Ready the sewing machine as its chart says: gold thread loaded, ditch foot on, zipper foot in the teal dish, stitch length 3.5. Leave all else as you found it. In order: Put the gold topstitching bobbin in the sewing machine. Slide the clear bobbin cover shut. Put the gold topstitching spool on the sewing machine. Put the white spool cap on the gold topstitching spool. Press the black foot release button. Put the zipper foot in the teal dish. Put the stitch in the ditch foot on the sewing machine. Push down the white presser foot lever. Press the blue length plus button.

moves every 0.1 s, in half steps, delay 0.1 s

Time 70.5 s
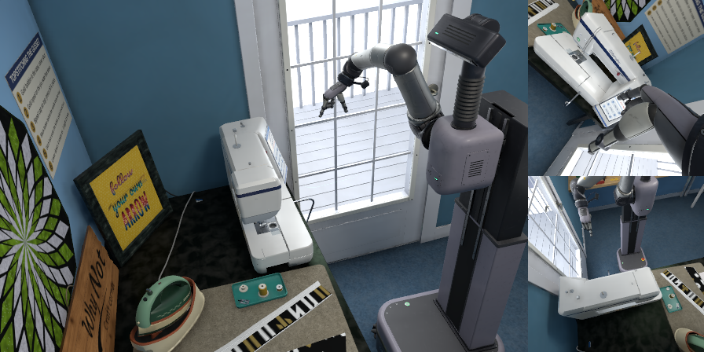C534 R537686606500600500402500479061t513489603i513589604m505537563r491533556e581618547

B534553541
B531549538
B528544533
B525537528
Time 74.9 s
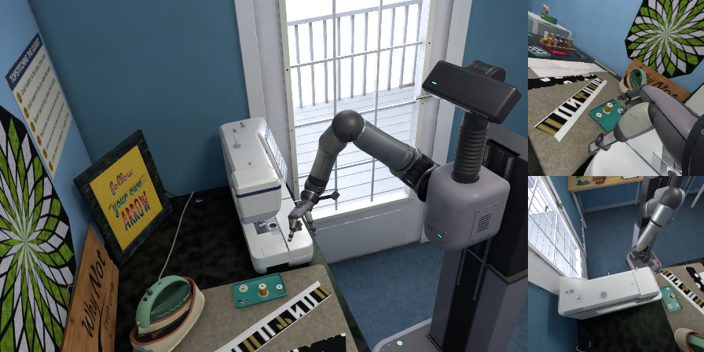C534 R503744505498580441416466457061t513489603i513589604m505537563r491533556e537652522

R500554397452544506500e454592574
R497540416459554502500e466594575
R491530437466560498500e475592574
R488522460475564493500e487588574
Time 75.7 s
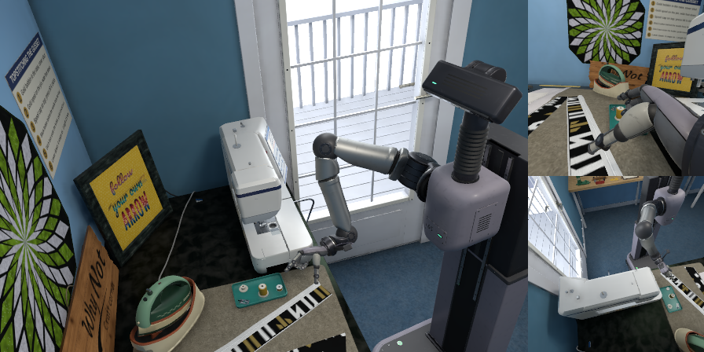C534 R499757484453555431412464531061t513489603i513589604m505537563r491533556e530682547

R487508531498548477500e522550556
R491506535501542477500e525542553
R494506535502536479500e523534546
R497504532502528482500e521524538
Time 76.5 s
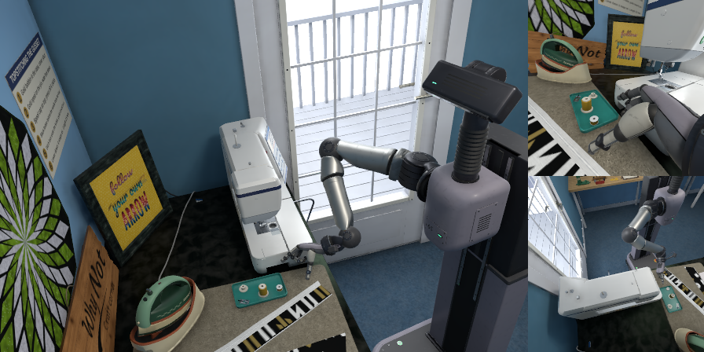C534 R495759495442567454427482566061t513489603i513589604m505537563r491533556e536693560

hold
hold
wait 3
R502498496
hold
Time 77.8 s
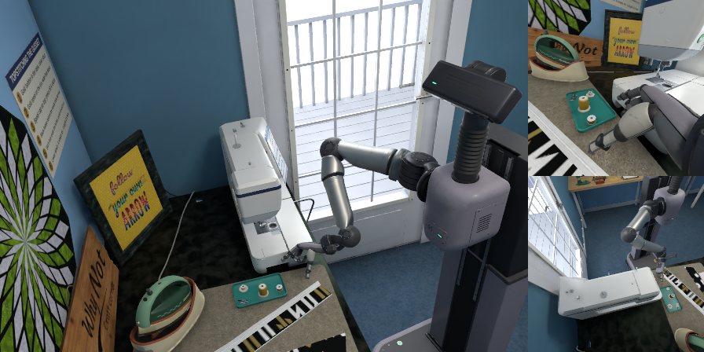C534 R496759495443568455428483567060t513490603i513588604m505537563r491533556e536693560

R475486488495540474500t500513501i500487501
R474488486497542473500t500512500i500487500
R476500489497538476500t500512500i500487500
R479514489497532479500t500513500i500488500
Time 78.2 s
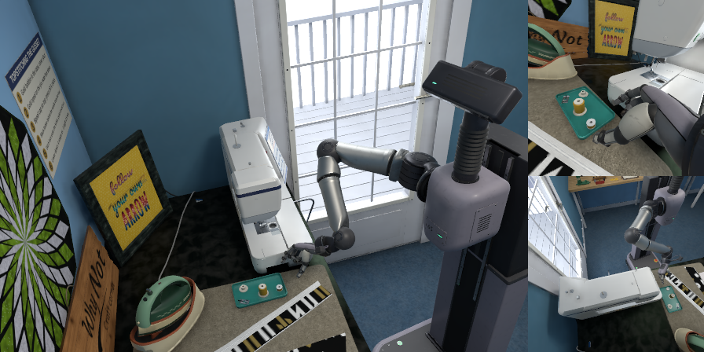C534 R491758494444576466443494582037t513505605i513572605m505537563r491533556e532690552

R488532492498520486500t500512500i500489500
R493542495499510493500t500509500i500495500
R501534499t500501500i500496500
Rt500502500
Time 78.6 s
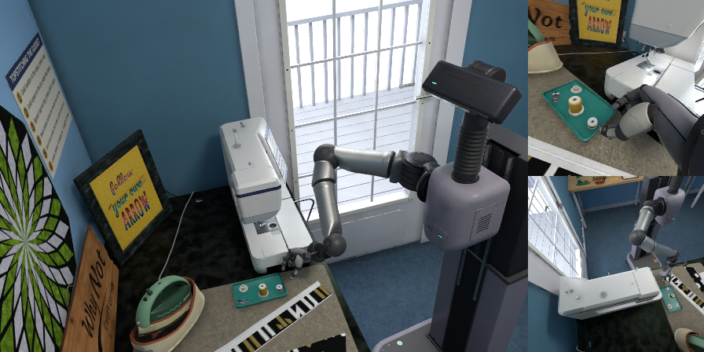C534 R489763493447580472453500588018t513518605i513561605m505537562r491533556e529693548

Rt500505499i500493499m500500499r500500499
Rt500502500i500499500m501500500
Rt500506499i500494499
R499502499t500499500i500502500m500500501
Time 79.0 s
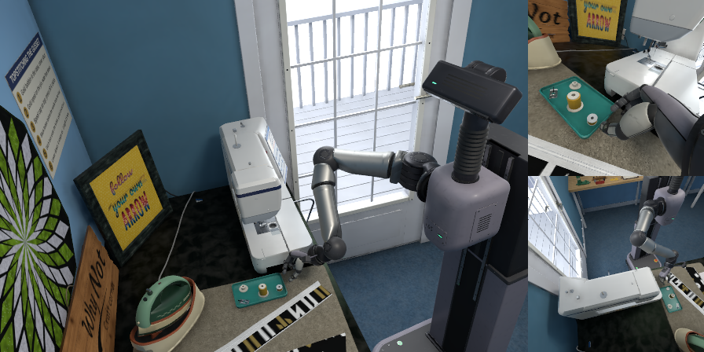C534 R489765493447580472453500588013t513521604i513557605m506536562r491533555e529693547

R489512494
R478524488
R470532482
R470532482i499501500
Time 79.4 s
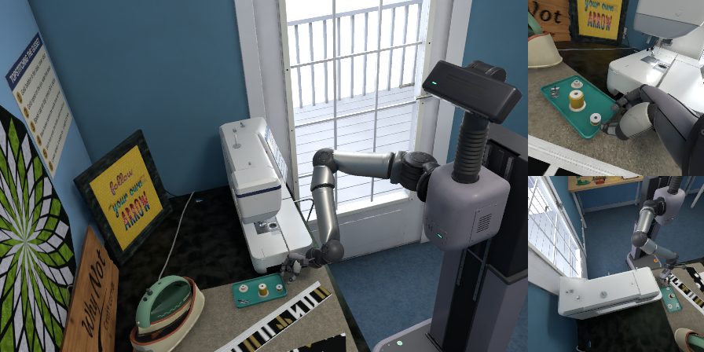C534 R486768492447580472453500588015t513520604i513558605m505537563r491533555e528695544

R477528483
R482522486
R490514492
hold
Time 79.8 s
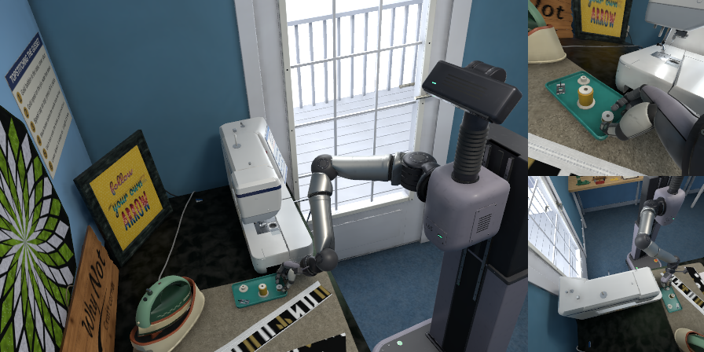C534 R482773489447580472453500588015t513520604i513559605m505537563r491533555e527697540

hold
R501498499
hold
Rt500503500i500497500
Rt500504500i500496500
Rt500504500
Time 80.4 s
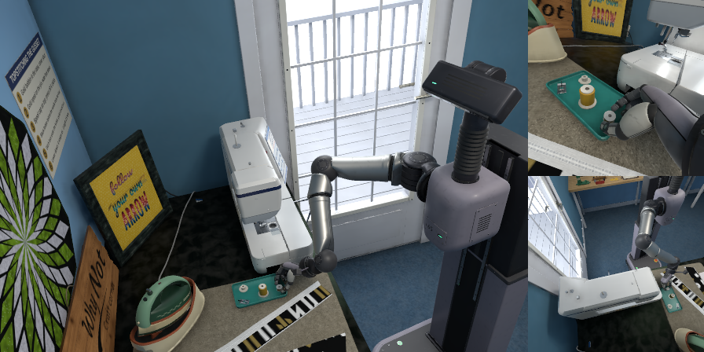C534 R482773489447580472453500588012t513522604i513557605m505536563r491533555e527697540

Rt500501500i500499500
Rt500505499i501495499m500500498r500500499
Rt499500500i500499500m500500499r500500501
Rt500504499i500496499m500500499r500501500
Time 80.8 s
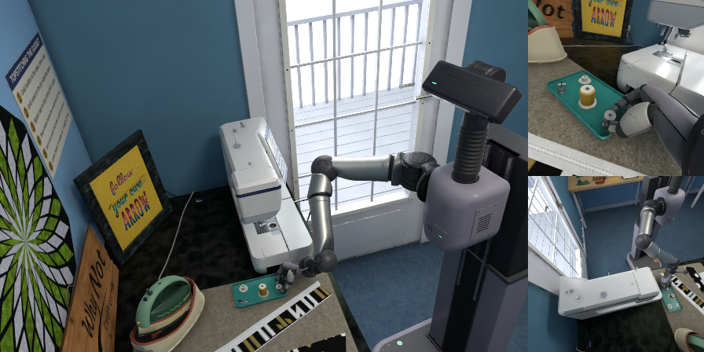C534 R482773489447580472453500588008t513525604i513554605m505536561r491533555e527697540

Rt501508498i501492498m500500497r500500498
hold
Rt501508498r500500498
Ri501493498m500500497r500500498
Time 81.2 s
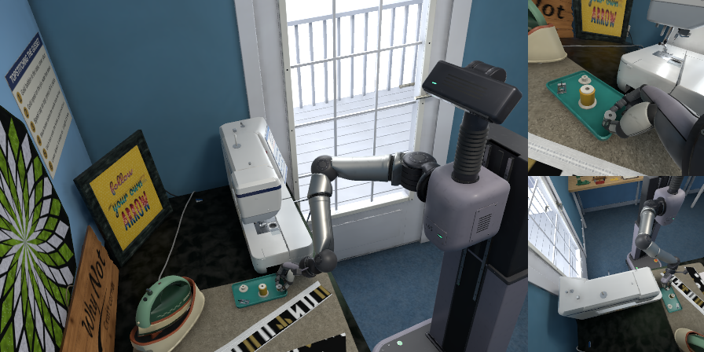C534 R482773489447580472453500588006t513526604i513553605m505537557r491534552e527697540

Rr500500498
Rm500500497r500500498
hold
R501494499i501492498m500500498r500500498
R501466499e504488513
R504434502e507474526
R511406515t501508498m500501498r500501498e518460546
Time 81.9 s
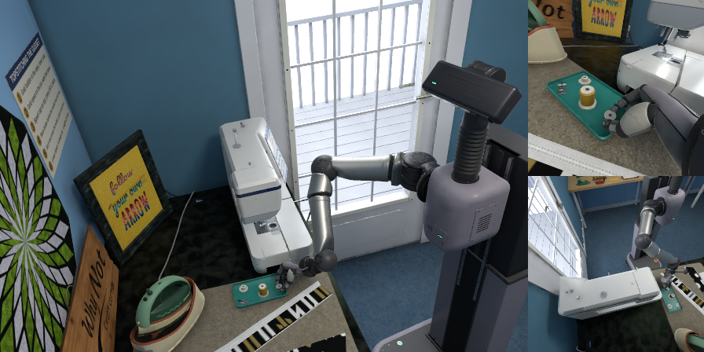C534 R482770489447580472453500588006t513526604i513553605m505537554r491534549e527695542

R521394532
R527404562500496500500
R527422586500492500500t501507498i501494498r500501499
R523454609500486500500
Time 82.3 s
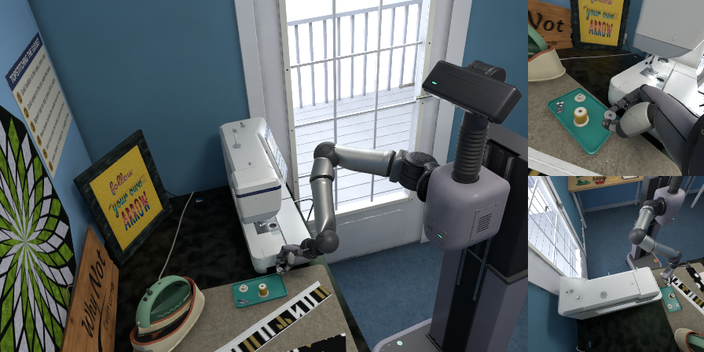C534 R485753496447580471452500588007t513526604i513553605m505538553r491535548e534688557

R517480620500482500500t501506499r500501499
R513498627500478500500t501507498
R508506628501478501500t501508498i501492498
R497508627501482501500
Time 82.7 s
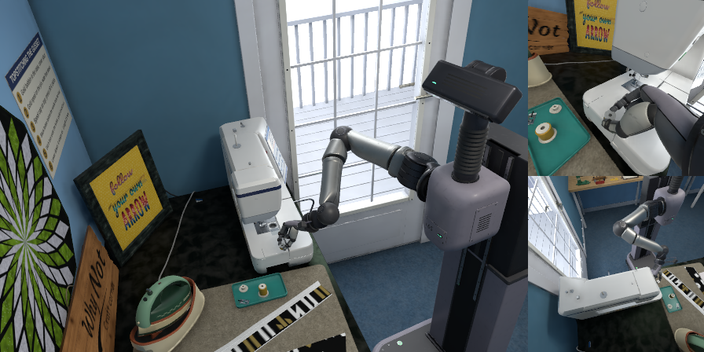C534 R487750517451580465443500582007t513526604i513553605m505538553r491536547e556693580

R486508624501486501500
R472508609i501493498
R466508593t501507498i501494498
R466508572500498500500t501506499
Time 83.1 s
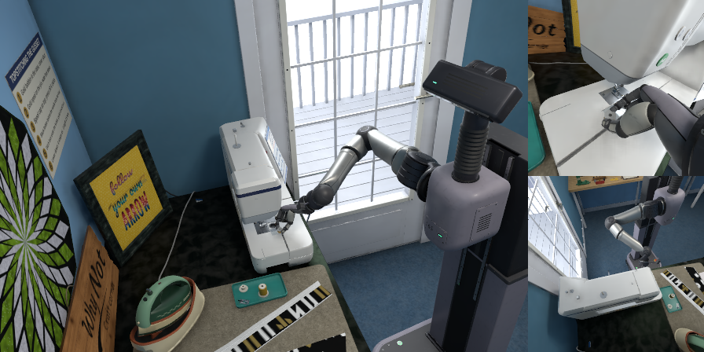C534 R484751538453580462436500577007t513526604i513553605m505538553r491536547e574701587

R472506555t500505499m500500501r500500501
R483502532t500506499
hold
hold
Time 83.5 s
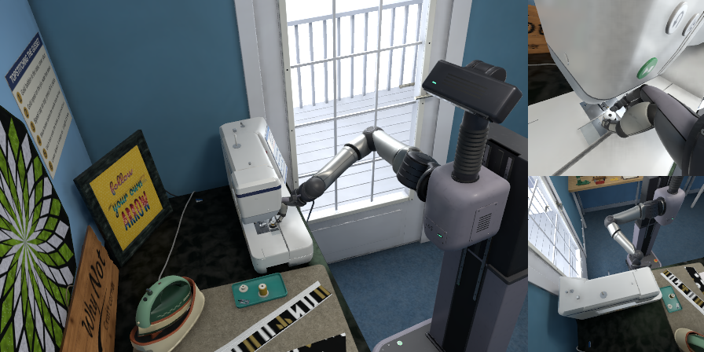C534 R480752547454580461436500576007t513525604i513553605m505538553r491536547e576701588

Rt501506498i501495499
Rt501505498i500496499
R500500497t501504499m500500501r500500501
R499506499t500504499
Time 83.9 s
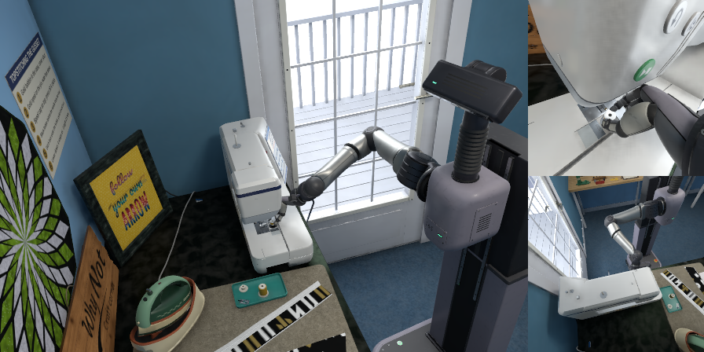C534 R479752547454580461436500577007t513526604i513553605m505538553r491536548e576701588

R500514500t500507498i501493498
R500516500r500500499
R500512500m500500499
R500506497t501507498
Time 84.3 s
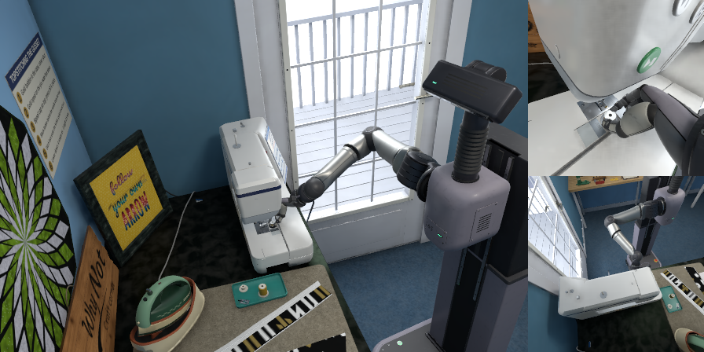C534 R479755548454580461436500577007t513526604i513553605m505537554r491536548e575701588

Rt501508498i501492498
hold
hold
Rt501507498i501493498
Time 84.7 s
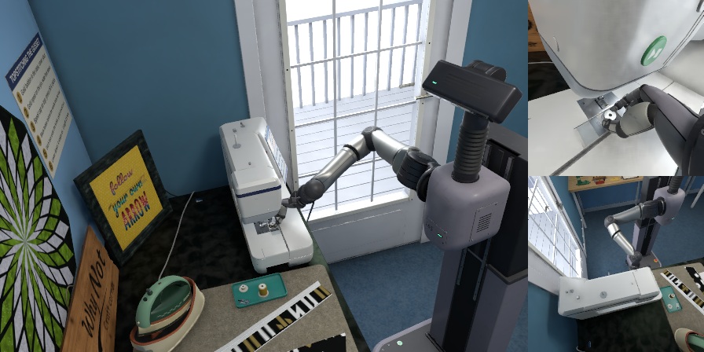C534 R479755547454580461436500577006t513526604i513553605m505537553r491536547e575701587

Rt500506498
Rt501504499i501495499
Rt500502500i500498500
Rt500499500i500501500
Rt500498500i500502500
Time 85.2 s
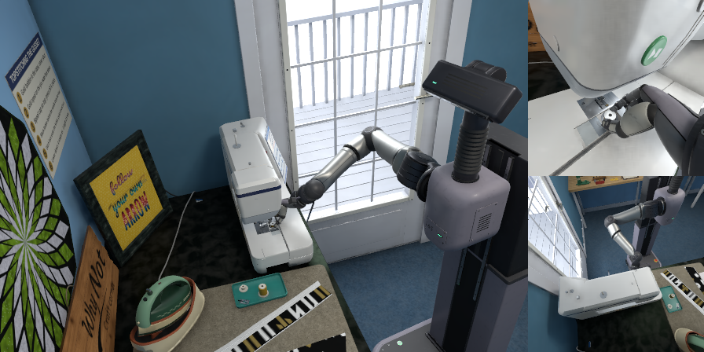C534 R479755547454580461436500577007t513525604i513554605m505537553r491536547e575701587

Rt500497500i500503500
Rt500497500i500503500
Rt500497500
Rt500497500
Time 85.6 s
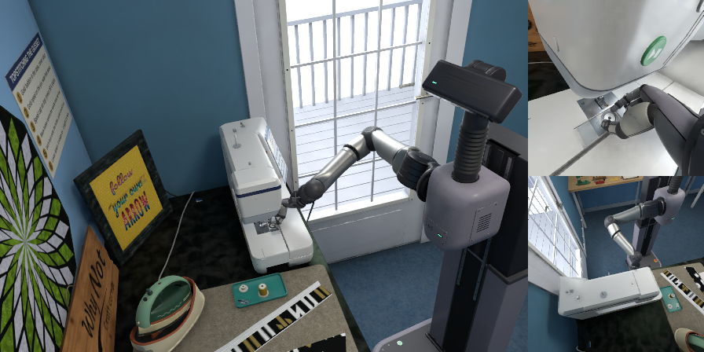C534 R479755547454580461436500577011t513524604i513557605m505537553r491536547e575701587

Rt500497500
Rt500496501
R501498499
R509490495
R516480494
R515482492t500496500
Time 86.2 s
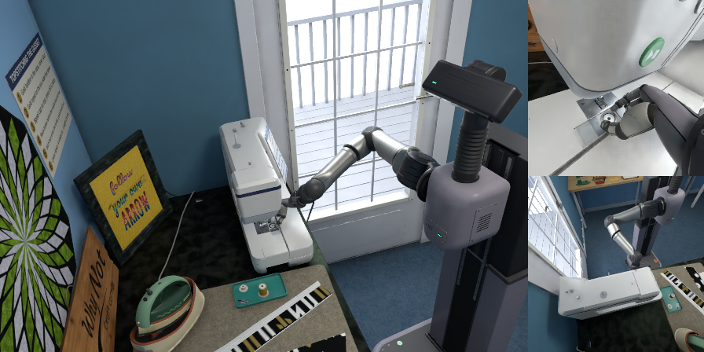C534 R480754547454580461436500577013t513521604i513557605m505537553r491536547e576702588

Rt500499500i500501500m500499504r500499504
R503496497m500500505
Ri500501500m500500505r500499505
Ri500501500m500500505r500499504
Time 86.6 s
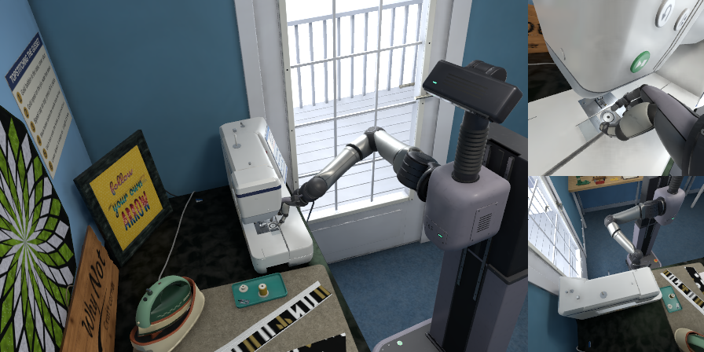C534 R482753547454580461436500577016t513519604i513558605m505537557r491535551e577702588

R500498497501502501500t500504500i500497500m500500505r500499504
R499500484500512506500t500505500i500496500
R498502472501524513500i500496500
R497504462501530516500t500504500i500496500
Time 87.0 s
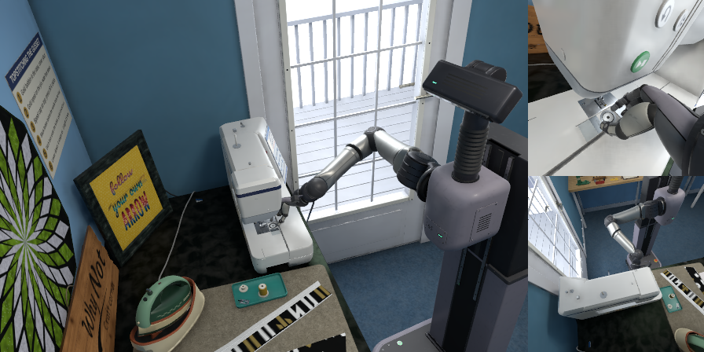C534 R481753546451579463439499579011t513523604i513556605m506537562r491534555e575701587

R499506463502532517500t499504500i500496500
R498512472501522513500i500496500
R501518483501512507500t500502499i500497499
R500516494t501507498i501493498m500500498r500500498
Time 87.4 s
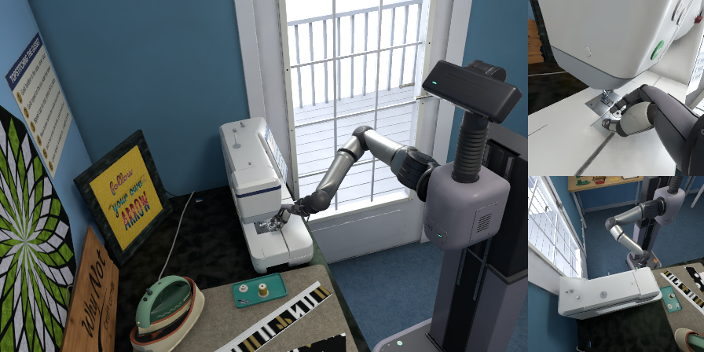C534 R481754540439574473453493588005t512527604i513552605m506537563r491534555e564697584

Rt500501500i500499500m500499500r501500500
R497506511t499503499i501496499m500500499r500500499
R493504522t499505499i501494498m500500497r500500498
R493504531m500500497
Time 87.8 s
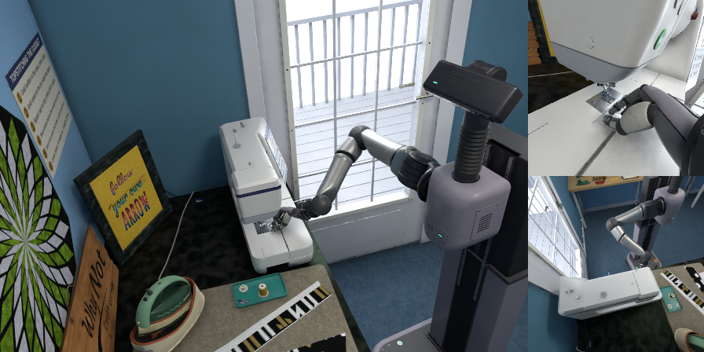C534 R481755541438574473454493588000t515532603i514547604m506537562r492534554e565697584

R491504532m500500497r500500498
R492502529m500500497r500500498
R493502525t498502499i500497499r500500498
R495502518m500500497r500500498
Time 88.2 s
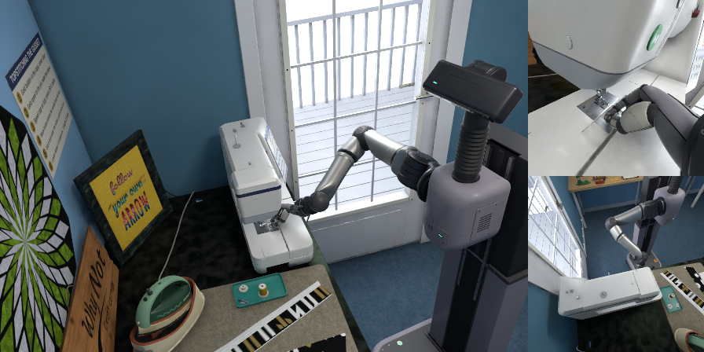C534 R479755546438574473454493588000t516535602i514545603m506537557r492534551e568699585

R497502514r500500498
R498502513m500500498r500500498
R498502513m500500498r500501498
R497498511
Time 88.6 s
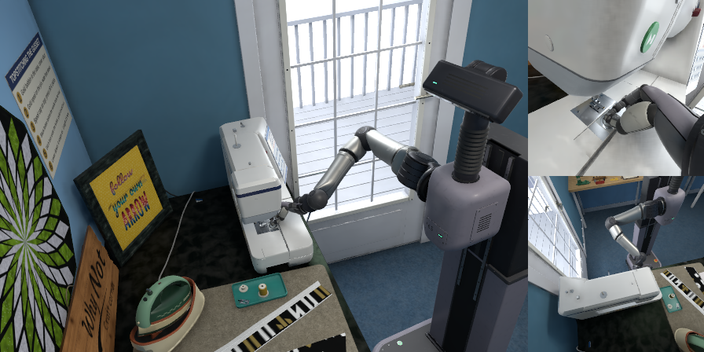C534 R479756549438574473454493588000t516535602i514544603m506537555r492534549e570700586

R497492508m500501498r500501499
R498484504r500501499
R500476500
R501480499t498494502i499506502m500499507r500499505
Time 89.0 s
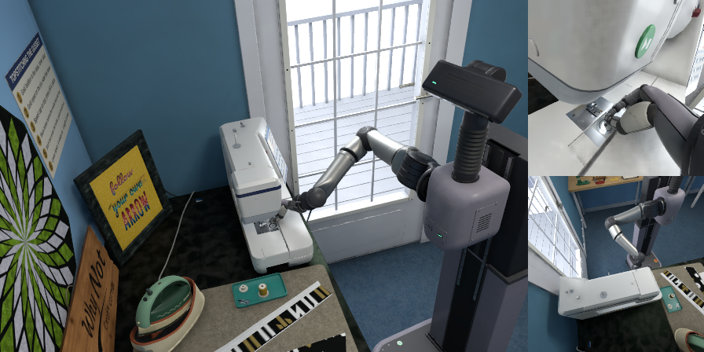C534 R478754550438574473454493588000t514535602i514544603m506538553r492535547e571700586

hold
hold
Rr500500504
R505494493t500492500i499507500m499500502
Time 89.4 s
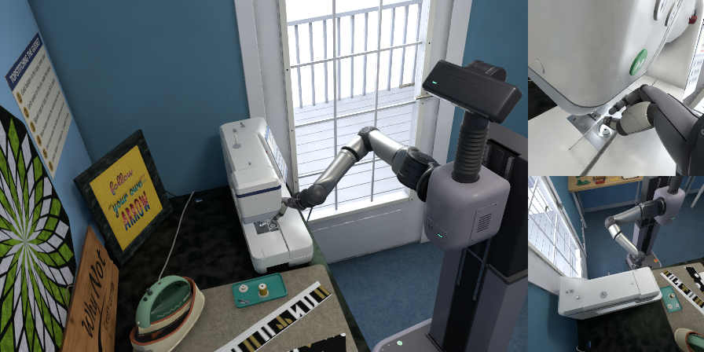C534 R478752550438574473454493588001t513529604i513550605m506537560r492534552e572700587

R518478478t500485500i499515500
R530468453500496497500m500500502
R536474421498488491500i500509500
R530488394496484487500t500496500m500500501
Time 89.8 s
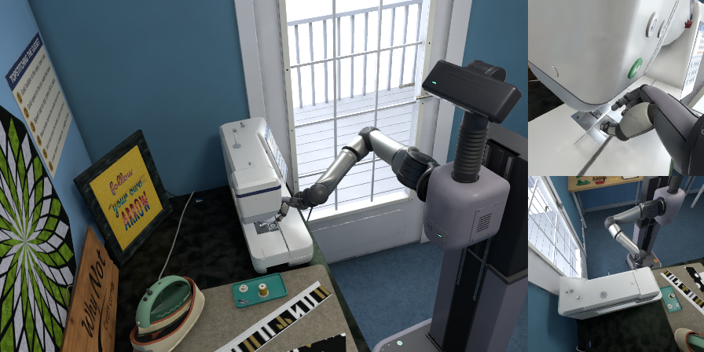C534 R482749546439575473453494588021t512516604i512563605m505537562r492534555e572700587

R518502378496482484500
R504510371498486486500
R489516372
R474520374502498493500
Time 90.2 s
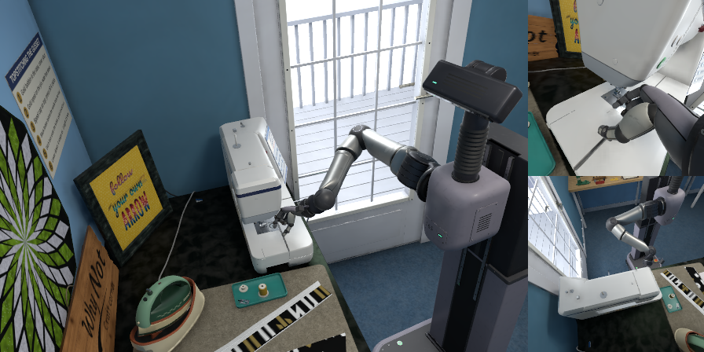C534 R485749525448578466444499583024t512514604i513565605m505537562r492534555e555692579

R465522375
R460524376503504497500e388472375
R463524382
R469526395500502497500
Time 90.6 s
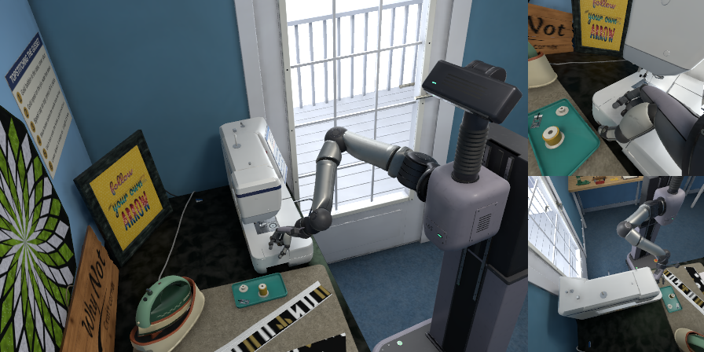C534 R479754503450580467445500583024t512514604i513565605m505537562r492534555e535686558

R479532424500502497500
R488536451
R495526477
R499512490
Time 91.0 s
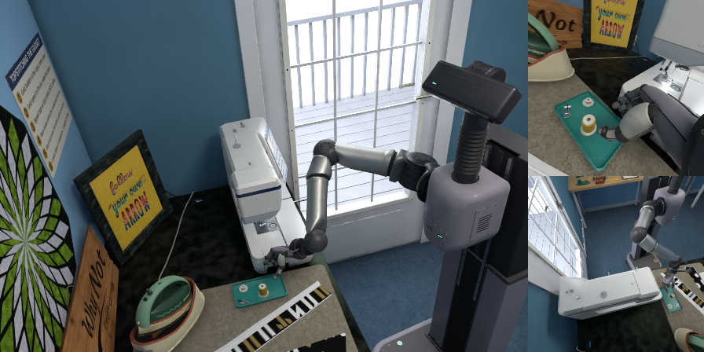C534 R475760491451581468446500584025t512514604i513565605m505537562r492534555e529687545

hold
hold
R490512492
R481524485
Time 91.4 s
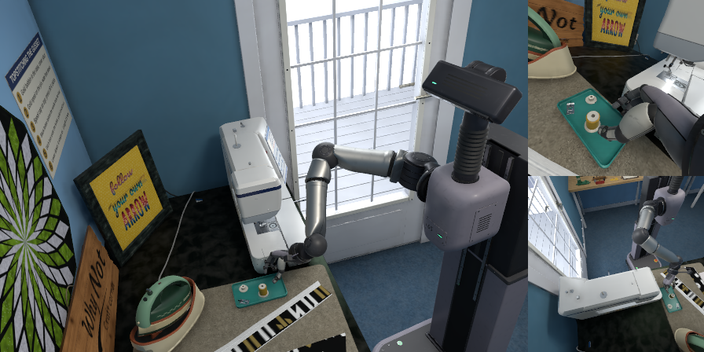C534 R475761490451581468446500584025t512514604i513565605m505537562r492534555e528688545

R474534480
R474534480
R478530485
R482522486
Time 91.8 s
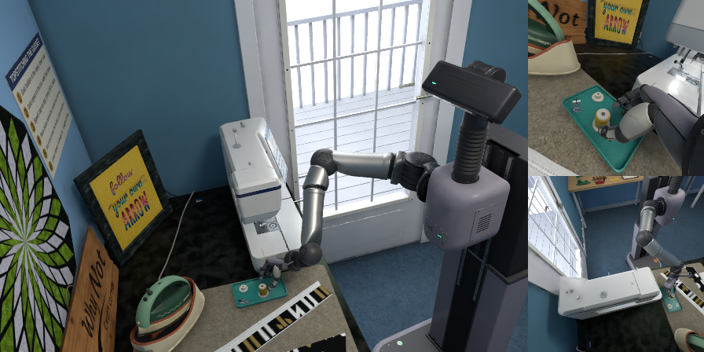C534 R470767487451581468446500584025t512514604i513565605m505537562r492534555e526691539

hold
R496504496
hold
hold
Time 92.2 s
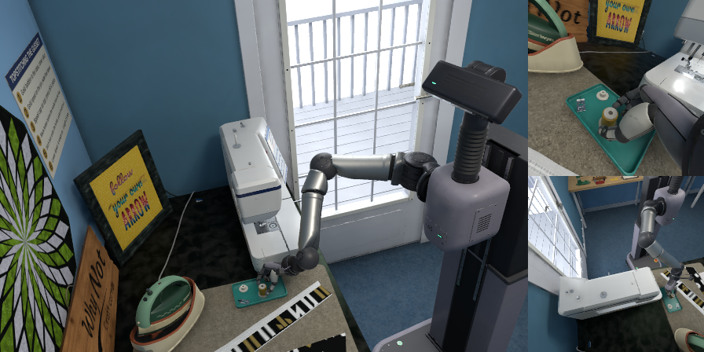C534 R468769486451581468446500584025t512514604i513565605m505537562r492534555e526692537

hold
Rt500505500i500495500
hold
Rt500505500i500495500
Rt500504500i500495500
Rt500503500i500495500
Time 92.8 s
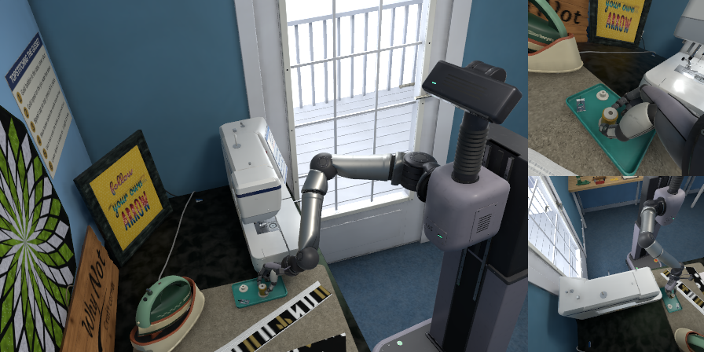C534 R468769486451581468446500584017t513518604i513560605m505537562r492534555e526692537

Rt500503500i500495500
Rt500503500i500495500
Rt500504500i500495500
Rt500503499i500497499
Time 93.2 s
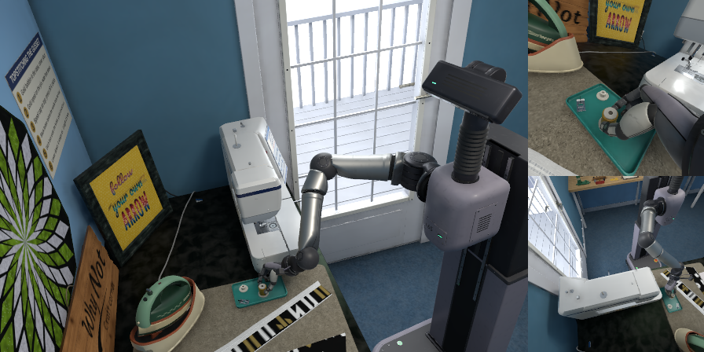C534 R468769486451581468446500584013t513521604i513556606m505537562r492534555e526692537

Rt501506499i501493498m500500497r500500498
hold
Rt501508498i501492498r500500498
Ri501493498m500500497r500500498
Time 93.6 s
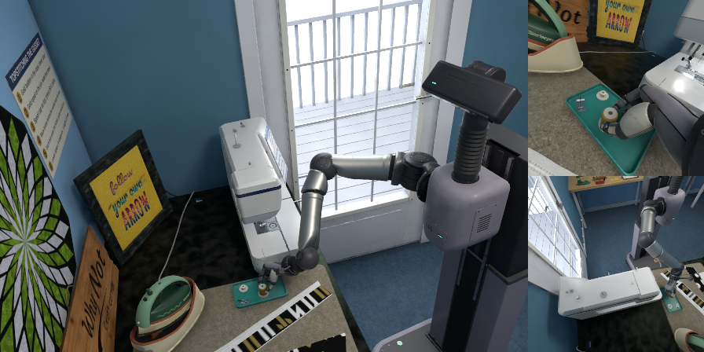C534 R468769486451581468446500584012t513521604i513554605m505537560r492534553e526692537

Rr500500498
Rm500500497r500500498
hold
R503482500t500507499m500500497r500500498
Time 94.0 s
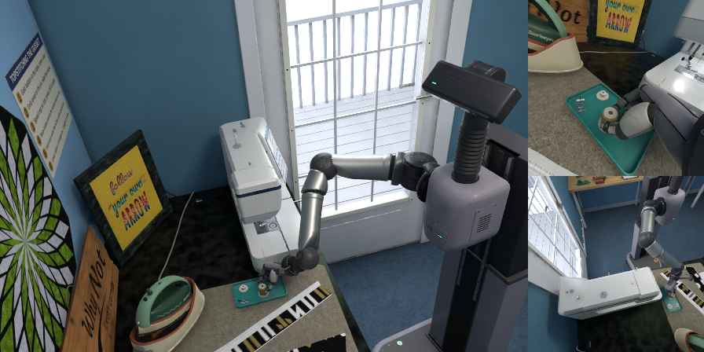C534 R468769486451581468446500584011t513522604i513555605m505537556r492534551e526692537

R506452500
R511420506
R523396517m500501499r500501499e520456552
R534384526
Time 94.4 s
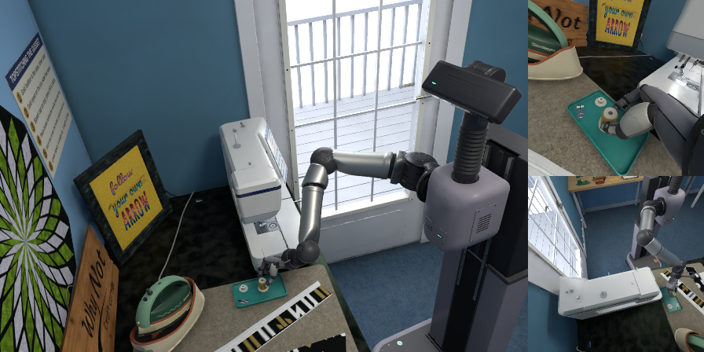C534 R470758487451581468446500584012t512522604i513554605m505537554r492534549e527687542

R541380530
R541380533
R540380534
R534378537
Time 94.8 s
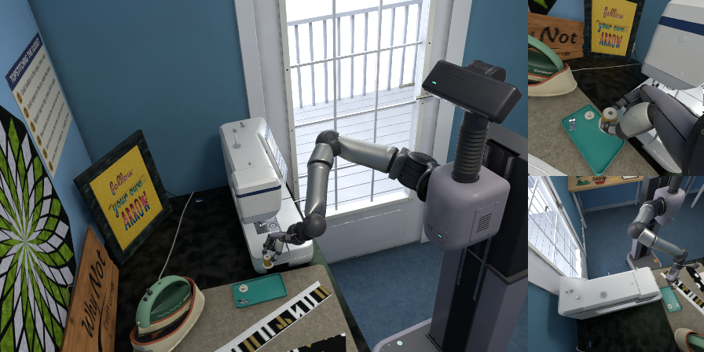C534 R476737493451581468446500584012t512522604i513554605m505538554r492535549e534678554

R525376539501498501500
R517376542
R509378543500498500500
R502378544500498500500
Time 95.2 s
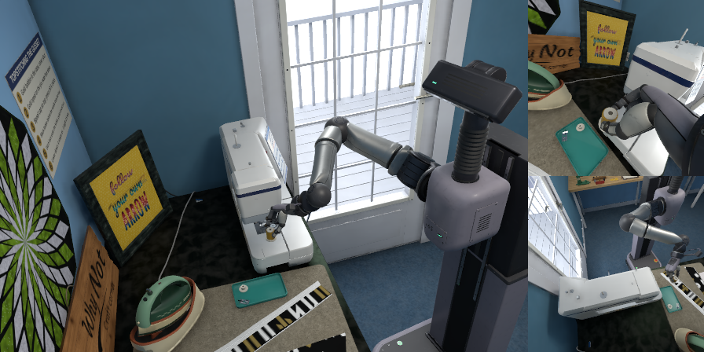C534 R480716501451581468445500584012t512522604i513554605m505538554r492535549e542674564

R496378547e537496537
R492380551500498500500
R489384556501498499500
R486390564501496499500
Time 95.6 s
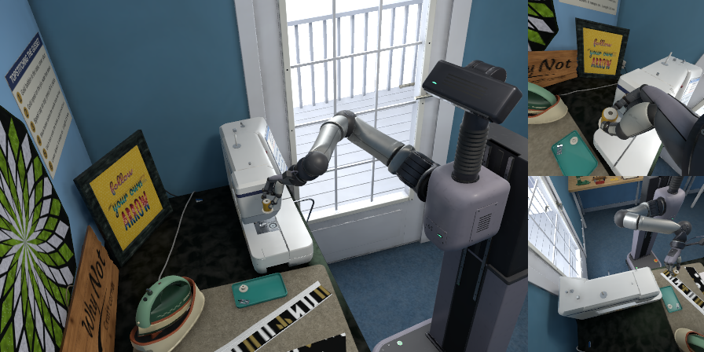C534 R478695510451581467444500583012t512522604i513554605m505538554r492535549e548673570

R482400576
R476416590
R471434602
R468452613
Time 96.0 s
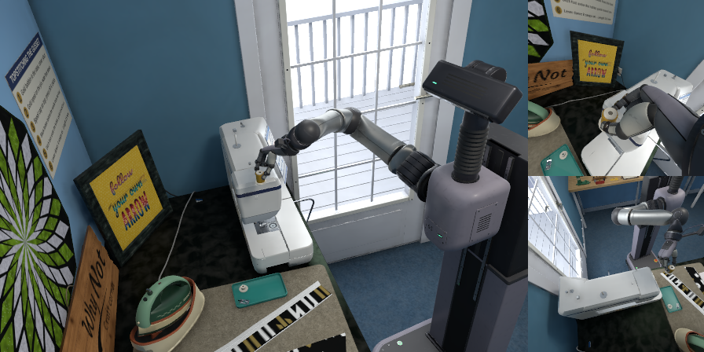C534 R474679525452581466443500582012t512522604i513554605m505538554r492535549e553674574

R465468619
R465482622
R465490622
R465492622
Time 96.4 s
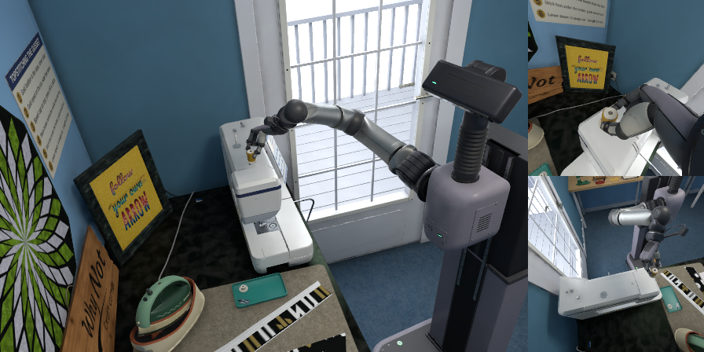C534 R468675546453581466442500582012t512522604i513554605m505538554r492535549e557678578

R463492623
R463492623500500503500
R463492623
R463492620
